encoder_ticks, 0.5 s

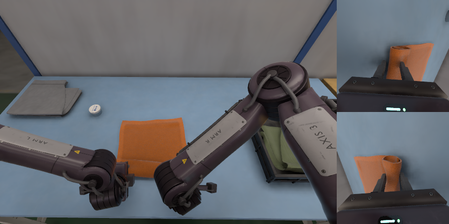R joints 91 1 -128 120 -74 -49 120, 366 -34 31, 58 2 -82, -82 -5 -58, 37. L joints 86 41 -129 131 -53 -62 82, 366 159 27, 55 3 -83, 83 4 55, 39. Torso joints 759. Base. Head 0 49. Camera 133 2 647, 66 0 -75, 0 -100 0
3080,2060,590,3408,1209,1487,3415,37,3024,2516,585,3537,1442,1346,2979,39,759,0,0,2048,2048,2603

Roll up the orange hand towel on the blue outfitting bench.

3116,2173,632,3359,1363,1738,3161,31,3049,2532,645,3488,1388,1576,2957,30,760,0,0,2048,2049,2603
